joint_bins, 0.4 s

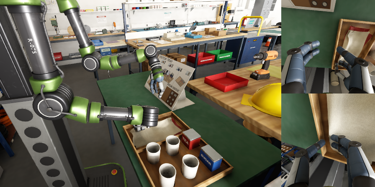R joints 1 -10 86 64 -95 72, 342 -68 40, -9 43 -90, 17 -88 -44, 14, tips 0 -16 146, 12 15 147, -12 15 147. L joints -14 5 98 36 -84 118, 494 48 152, 0 0 -100, 19 -98 0, 45, tips 0 31 145, 12 -30 147, -12 -31 147. Torso joints 816. Base. Camera 254 -704 579, 16 87 -47, 98 -21 -4

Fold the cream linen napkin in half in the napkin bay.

113 131 155 102 133 159 28 128 128 128 128 128 128 128 128 128 131 120 139 129 124 127 90 128 128 128 128 128 128 128 128 128 128 128 128 128
